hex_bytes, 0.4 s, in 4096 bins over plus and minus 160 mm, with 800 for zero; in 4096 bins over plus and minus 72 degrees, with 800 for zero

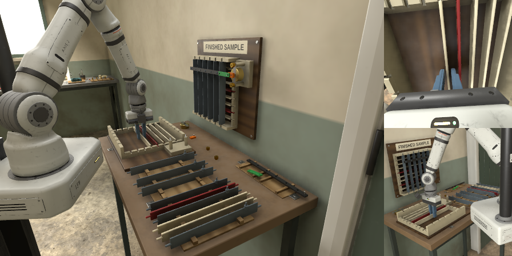R -243 401 1005, 0 100 0, 89 0 46, 15. Base. Camera 423, -1 34 94, 100 3 0

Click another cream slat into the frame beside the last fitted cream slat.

6AE80C6527FF7FD87BDC2800800800
